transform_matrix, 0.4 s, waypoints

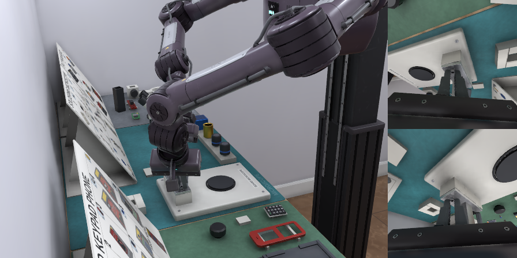R 452 11 74, 30 39 -87, -80 60 -1, 8. L 450 94 73, -22 -45 -86, 90 -43 -1, 8. Base. Camera 686 956 595, -28 -88 -39, -95 32 -4
right matrix: -0.518 -0.800 0.303 0.452 -0.697 0.600 0.391 0.011 -0.495 -0.008 -0.869 0.074; gripper: 0.008
left matrix: 0.368 0.903 -0.224 0.450 0.780 -0.431 -0.454 0.094 -0.507 -0.007 -0.862 0.073; gripper: 0.008
base: 0.000 0.000 0.000

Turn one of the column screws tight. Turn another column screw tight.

right matrix: -0.860 -0.140 0.491 0.453 -0.119 0.990 0.074 0.009 -0.496 0.005 -0.868 0.073; gripper: 0.000
left matrix: 0.817 0.329 -0.474 0.449 0.284 -0.944 -0.165 0.094 -0.502 0.001 -0.865 0.072; gripper: 0.000
